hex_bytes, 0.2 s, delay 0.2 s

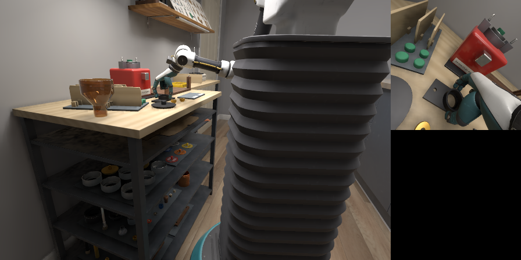R -157 160 1003, 1 100 0, -93 1 37, 60, tips 15 9 124, 23 84 126, 6 84 126, -10 40 66, -21 39 59. Base. Camera 1025, 1 32 95, 100 -2 0

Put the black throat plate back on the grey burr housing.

8008008008008008009297FE8A980080176D80180076C802800800800800800800800800800
